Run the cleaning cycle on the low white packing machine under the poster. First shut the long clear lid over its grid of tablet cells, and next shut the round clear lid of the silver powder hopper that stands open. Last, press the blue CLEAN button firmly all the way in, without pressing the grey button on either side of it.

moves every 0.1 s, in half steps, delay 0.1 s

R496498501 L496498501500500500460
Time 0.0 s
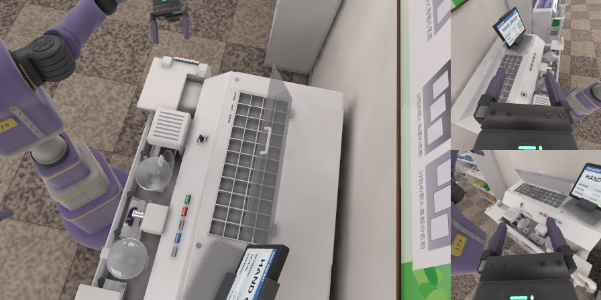C565 R398684302583526550551503414068e326714295 L476676401511533406403525498068e424690448

L510508486500496502460
R496500501 L531524467501488504460
L548534448503478506460
L557536438504472510460
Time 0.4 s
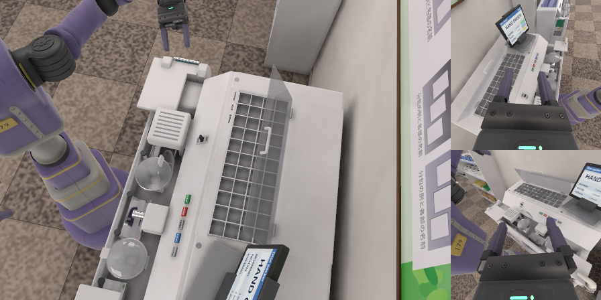C565 R398684302583526550551503414068e326714295 L482680395516534407403523492035e425691447

L557536436504468510472
L555536438504466510500
L550532443502466512500
L548530446502464512500
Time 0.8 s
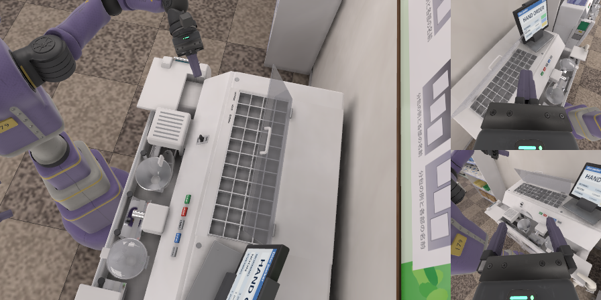C565 R398684302583526550551503414068e326714295 L495688381534539414406516470000e430688445

L546528448504464510500
L545528450504466510500e540470471
L545528450504466512500
L545528450504466512500
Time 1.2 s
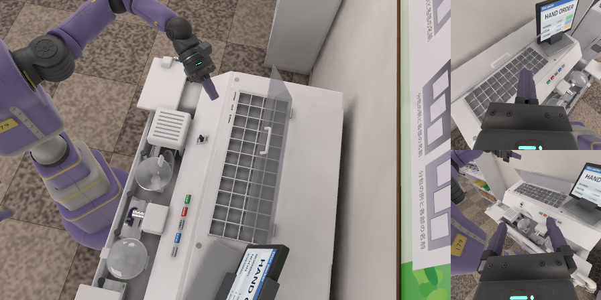C565 R398684302583526550551503414068e326714295 L506695369551545427416509447000e437681440

L545530450502466510500
L545530450502464510500
L547532452504464510500
L551534451504464510500
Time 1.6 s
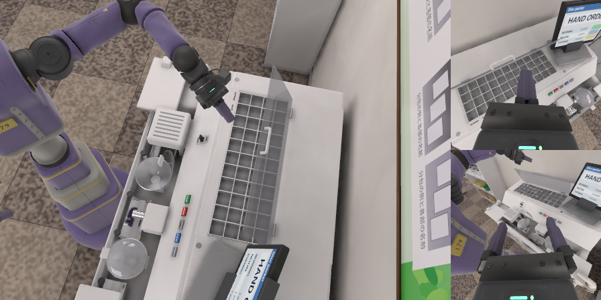C565 R398684302583526550551503414068e326714295 L517702358564552443432504427000e448679430

L553538451502464512500
L557544452502464512500
L560554456504466510500
L560562460503470508500
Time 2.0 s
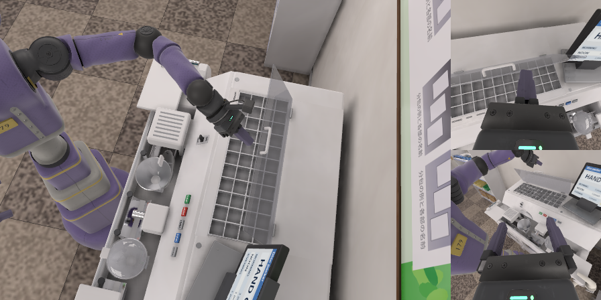C565 R398684302583526550551503414068e326714295 L530712347571559462452500412000e459690411

L550560472503478506500
L538556484503486504500
L516550497
L488546504
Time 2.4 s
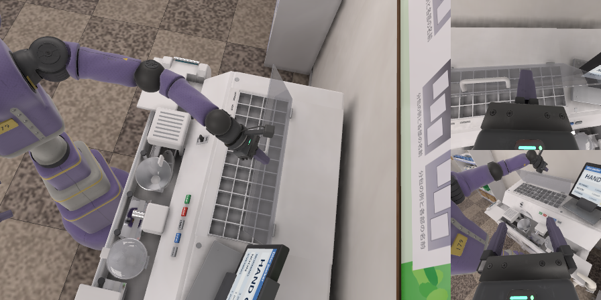C565 R398684302583526550551503414068e326714295 L541724341573563472465500406000e461696389

L465540510500498502500
L450536514504498510500
L441542514506500515500
L439552512507502517500e498502525
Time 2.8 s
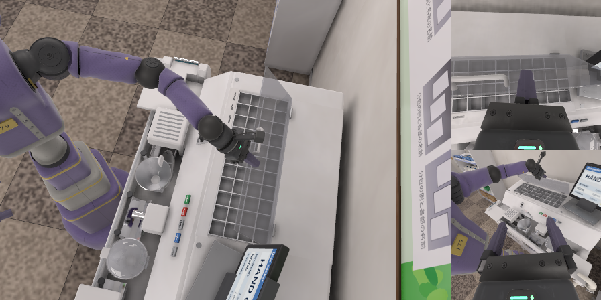C565 R398684302583526550551503414068e326714295 L534735343570567475466500406000e460699394

L441558512507502519500
L447562511507502519500
L455568509507502519500
L463572508507500519500
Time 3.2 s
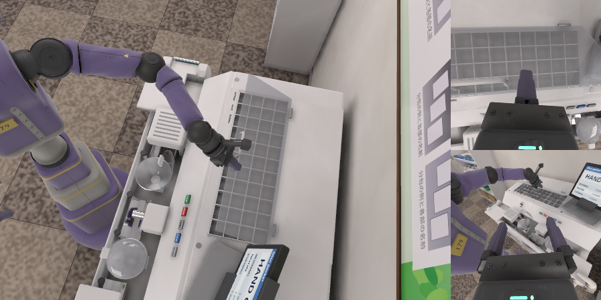C565 R398684302583526550551503414068e326714295 L523749345560577477464500407000e460700399

L470568505507500517500
L478562503505502515500
L486550502504502514500
L490536504504500510500
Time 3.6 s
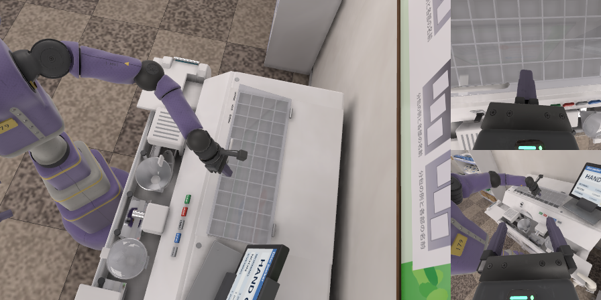C565 R398684302583526550551503414068e326714295 L518764346549585481464500407000e458705396

L494524501503500506500
L494516501503500504500
L494512501501500504500
L496512503
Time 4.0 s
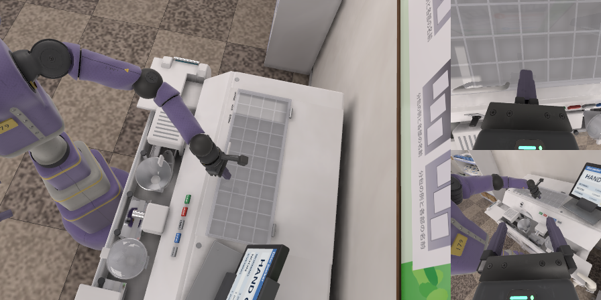C565 R398684302583526550551503414068e326714295 L517770346545587482464500407000e458708392

L496500501500500500510
L496498501500500500505
hold
hold
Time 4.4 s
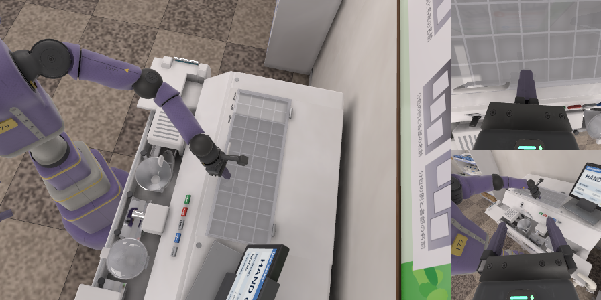C565 R398684302583526550551503414068e326714295 L517770346545588482463500407000e457708391

hold
L480466503500502500500
L461438506500504502500
L435442512500506502500
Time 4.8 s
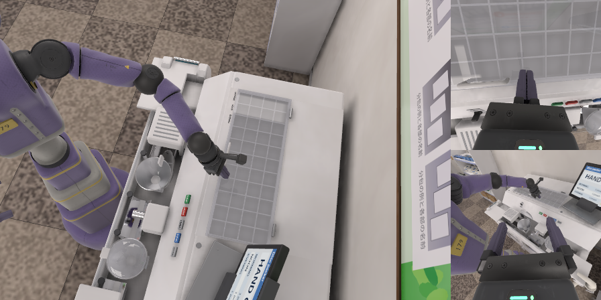C565 R398684302583526550551503414068e326714295 L516767346545588482463500407000e458707394

L411458516503506504500
L400480518503508506500
L395498517501510506500
L395510517503508506500
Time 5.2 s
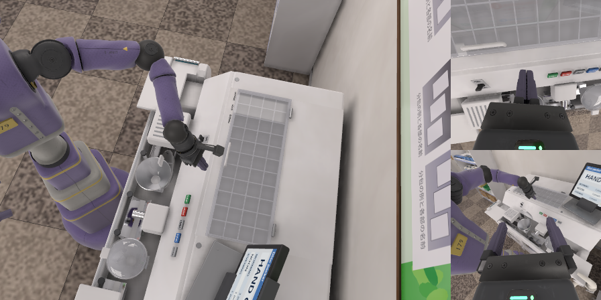C565 R398684302583526550551503414068e326714295 L496758349542589481457500410000e458699408

L396516519503508504500
L398518519501508504500
L404518518501506506500
L416516518503506508500
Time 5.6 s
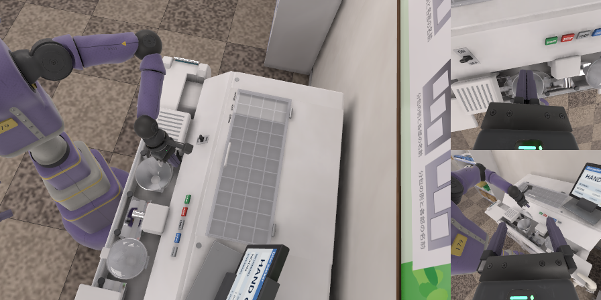C565 R398684302583526550551503414068e326714295 L477761353539590479453500412000e457697414

L424516516506506509500
L427522514508508511500
L429532513508510513500
L433542513506508511500
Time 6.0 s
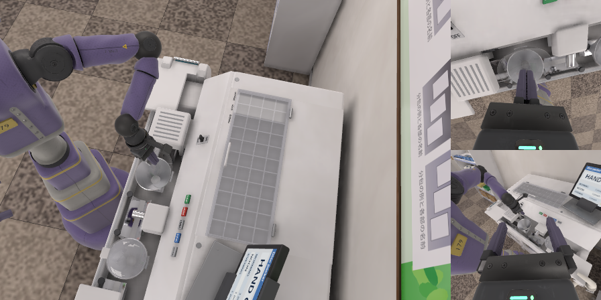C565 R398684302583526550551503414068e326714295 L460765356532593481448500414000e456698415

L439550512506508511500
L449556510508508511500
L457560509508508511500
L469556507506508509500
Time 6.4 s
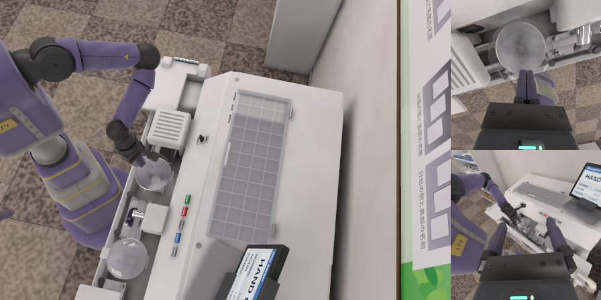C565 R398684302583526550551503414068e326714295 L447777358523596484443500418000e455706412

L481548505505506507500e495524481
L490536504505504505500
L494526503503504504500
L496518501501502504500
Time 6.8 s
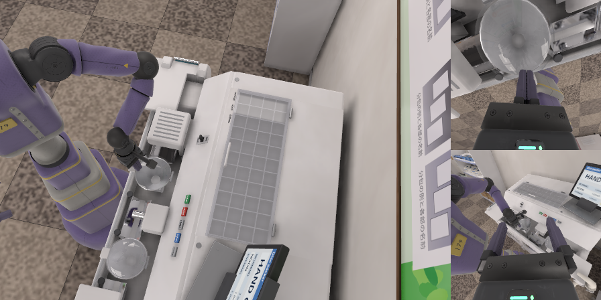C565 R398684302583526550551503414068e326714295 L442789359516598488439500421000e453712409

L498514500502502502500
L498516500502502502500
L498518500
L498518502500502502500
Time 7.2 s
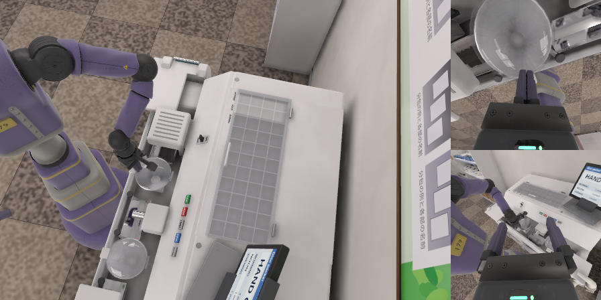C565 R397683302583526550551503414068e326714295 L442791359515598489438501422000e453714408

hold
hold
hold
L506488487498498500500
L513458468495496497500
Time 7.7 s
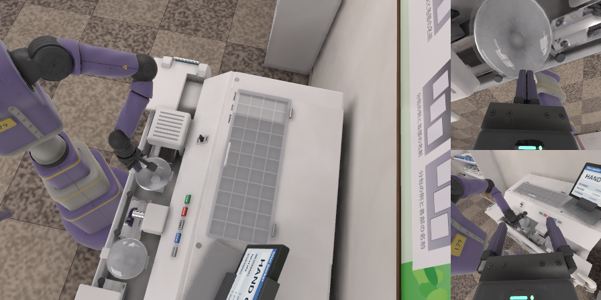C565 R397684302583526550551503414068e327714295 L442791359515598489437501422000e453714407

L523438444492496491500
L527436429490496487500
L531444418489494484500
L534452411489492484500
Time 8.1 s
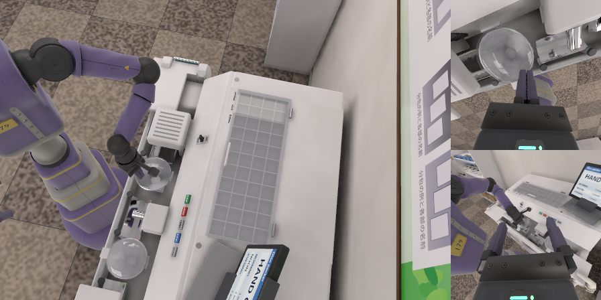C565 R398684302583526550551503414068e326714295 L447780347521597485439500420000e454713403

L540462408487492484500
L542472408487494482500e497510430
L544478408487494482500
L548484407487492482500
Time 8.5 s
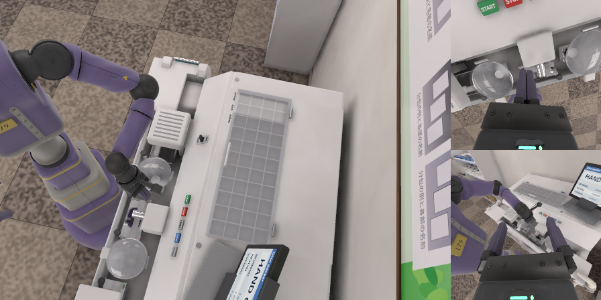C565 R398684302583526550551503414068e326714295 L456772327534592478444501417000e454715390

L552498411489494484500
L556510418490494485500
L555524438490496489500
L551536461493498493500
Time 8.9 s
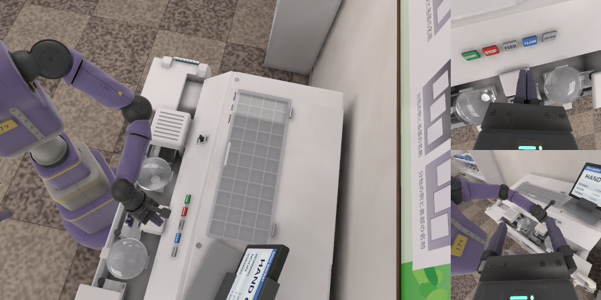C565 R398684302583526550551503414068e326714295 L466771309544586474448501415000e450718374

L540534483497500494500
L526524496
L516518501498500498500
L512514502
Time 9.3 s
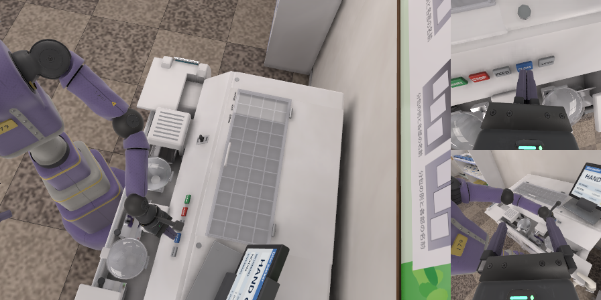C565 R398684302583526550551503414068e326714295 L477779300548583472449500414000e445719366

L511510502
L509508503
L509508503
hold
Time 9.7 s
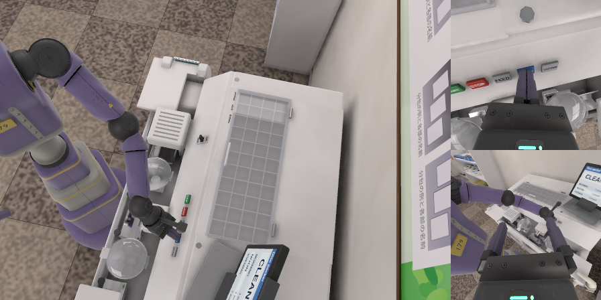C565 R397683302583526550551503414068e326714295 L478781300549583471449500414000e443719364

hold
hold
L489486506
L469464509500500500540
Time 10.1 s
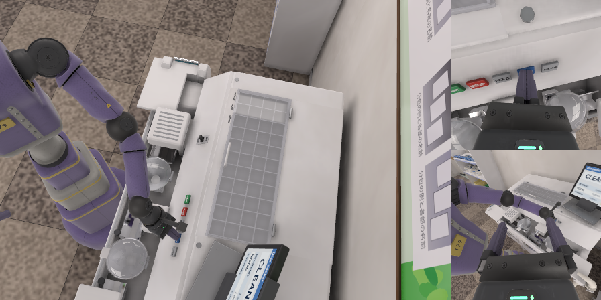C565 R397684302583526550551503414068e327714295 L479781300549583472450500414000e443719363

L454444514500500500540
L442434517500500500540
L440432518500500500540
L442438515500500500540
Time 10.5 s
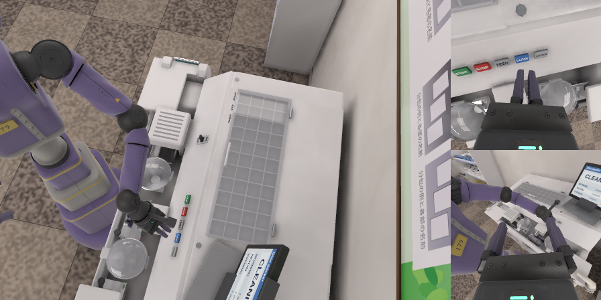C565 R398684302583526550551503414068e326714295 L470771302549583472450500414014e448718370

L451450512500500500539
L463464510
L479480507
L493492505
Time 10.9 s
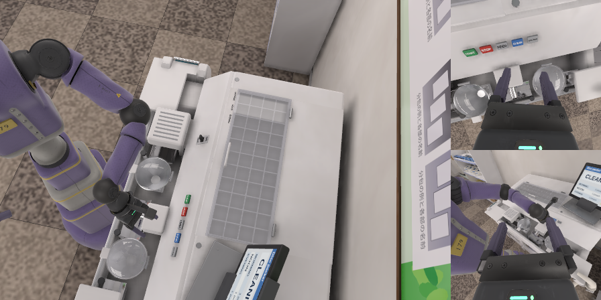C565 R397684302583526550551503414068e326714295 L459759304549582471449500414057e450716372

hold
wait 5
L499498504
hold
L498498502
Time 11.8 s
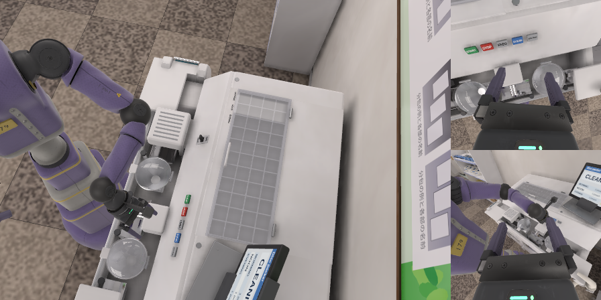C565 R398684302583526550551503414068e326714295 L459758304549583472450500414068e450716372

L498498502
hold
hold
hold
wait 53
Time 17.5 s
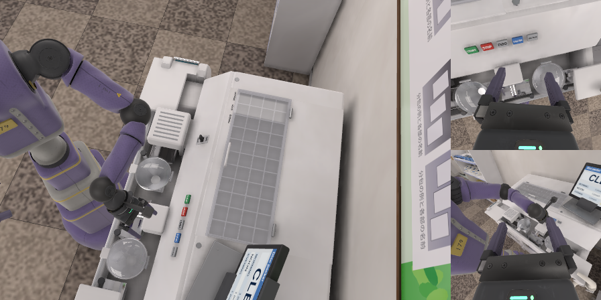C565 R398684302583526550551503414068e326714295 L458758304549583472450500414068e450716372

hold
hold
hold
hold
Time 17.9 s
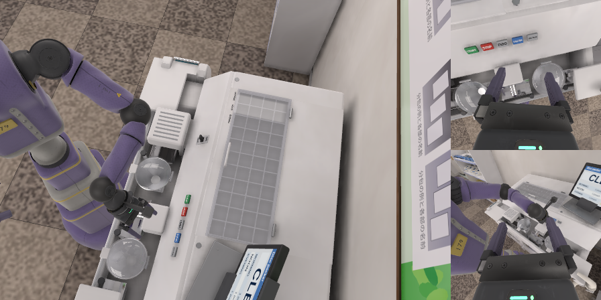C565 R398684302583526550551503414068e326714295 L458758304549583472450500414068e450716372

hold
hold
hold
hold
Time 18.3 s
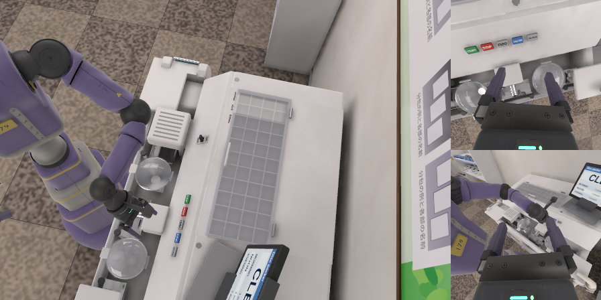C565 R398684302583526550551503414068e326714295 L458758304549583472450500414068e450716372

done
